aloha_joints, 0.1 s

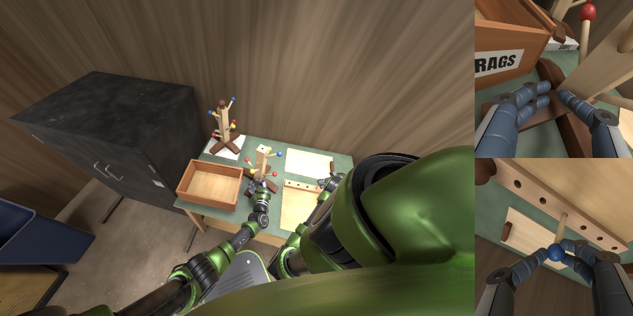R joints 63 -12 118 -4 -47 -146, 313 -608 133, 44 -22 -87, -1 97 -25, 15, tips 0 -16 144, 12 17 146, -12 16 146. L joints -66 17 51 -126 -33 -103, 470 -277 62, 92 -10 -39, 9 -89 44, 10, tips 0 14 145, 12 -13 147, -12 -13 147. Torso joints 665. Camera 98 -27 882, 56 -22 -80, -36 -93 0
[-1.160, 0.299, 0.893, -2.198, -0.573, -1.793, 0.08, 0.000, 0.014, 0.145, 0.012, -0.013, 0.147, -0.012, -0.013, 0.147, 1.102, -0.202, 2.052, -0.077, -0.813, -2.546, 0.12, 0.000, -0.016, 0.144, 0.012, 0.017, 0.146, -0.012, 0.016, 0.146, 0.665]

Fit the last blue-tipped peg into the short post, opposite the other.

[-1.158, 0.307, 0.855, -2.237, -0.590, -1.738, 0.12, 0.000, 0.014, 0.145, 0.012, -0.013, 0.146, -0.012, -0.024, 0.149, 1.102, -0.197, 2.063, -0.077, -0.828, -2.547, 0.00, 0.000, 0.003, 0.136, 0.012, 0.001, 0.140, -0.012, 0.001, 0.140, 0.664]
